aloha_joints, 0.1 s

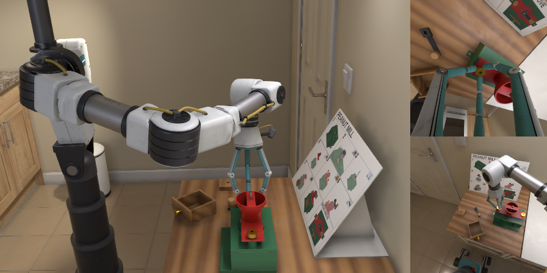R joints 78 36 -84 92 -105 99 -34, 516 -148 123, -2 -18 -98, -2 -98 18, 20, tips 0 -12 199, 16 7 199, -15 12 199. Torso joints 464. Camera 430 -1231 779, -2 92 -40, 100 0 -6
[1.360, 0.632, -1.462, 1.607, -1.841, 1.721, -0.591, 0.12, 0.000, -0.012, 0.199, 0.016, 0.007, 0.199, -0.015, 0.012, 0.199, 0.464]

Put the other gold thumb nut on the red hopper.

[1.345, 0.622, -1.442, 1.562, -1.823, 1.739, -0.420, 0.03, 0.001, -0.003, 0.196, -0.009, 0.002, 0.190, 0.008, 0.000, 0.190, 0.464]
